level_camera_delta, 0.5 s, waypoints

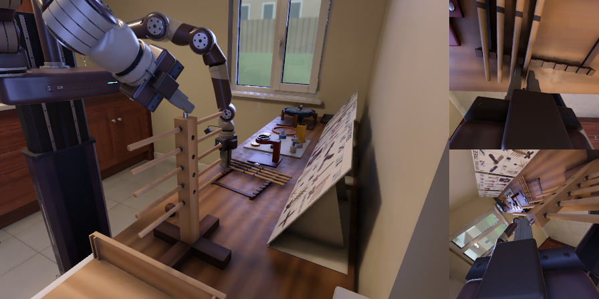R -77 100 492, 46 59 66, -54 78 -32, 0. L 13 441 957, -1 100 0, -59 0 -81, 16. Base. Camera 469, 1 37 93, 100 -2 0

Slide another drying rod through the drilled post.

R500506501500500501501 L500513500500500500500 B500500500
